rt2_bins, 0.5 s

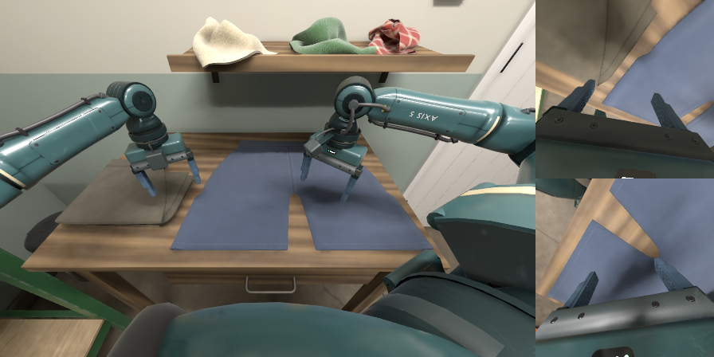R 349 -317 871, -2 9 -100, 91 42 2, 99. L 525 9 864, -10 -5 -99, -13 -99 6, 99. Base. Head -27 43. Camera 103 -37 1215, 65 -33 -68, -45 -89 0

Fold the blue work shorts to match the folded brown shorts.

0 142 135 116 136 134 61 35 119 132 122 126 138 162 37 128 128 128 128 128
